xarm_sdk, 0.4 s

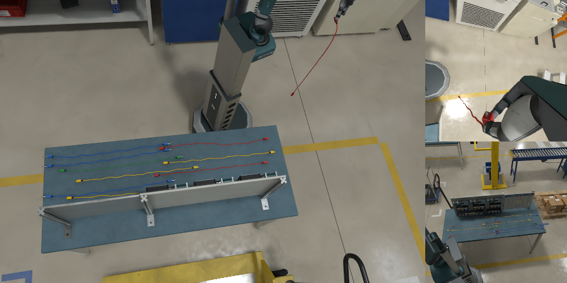R 283 -257 1633, -45 -34 -82, 79 27 -55, 2, tips 16 35 124, 16 57 125, 7 45 63. Base. Camera -947 -918 2802, 27 28 -92, 87 -48 11
arm.set_servo_cartesian([282.9, -257.4, 1632.8, -146.2, 8.5, 114.6])
arm.set_gripper_position(13)
arm.move_thumb(15.6, 34.5, 123.7)
arm.move_index(16.0, 57.0, 124.9)
arm.move_middle(6.8, 45.1, 62.8)
base.move(0.0, 0.0, 0.0)

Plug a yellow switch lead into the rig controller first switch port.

arm.set_servo_cartesian([283.1, -258.3, 1632.8, -146.2, 8.5, 114.6])
arm.set_gripper_position(0)
arm.move_thumb(18.3, 64.6, 110.3)
arm.move_index(23.0, 23.7, 106.1)
arm.move_middle(6.8, 45.2, 62.8)
base.move(-47.6, -2.2, 5.5)
